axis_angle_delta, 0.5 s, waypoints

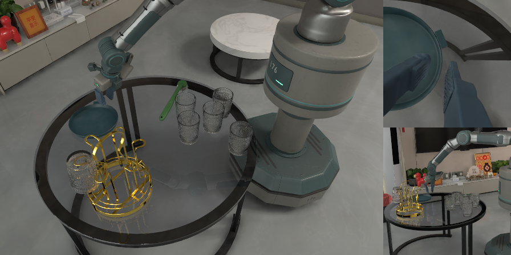R 769 -218 64, 18 -31 -93, -82 -58 4, 26. Camera 770 727 789, -25 -66 -71, -94 34 1

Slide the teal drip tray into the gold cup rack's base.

position: 0.1 -0.1 -4.7; rotation: -0.71 -0.39 -0.59 0.8
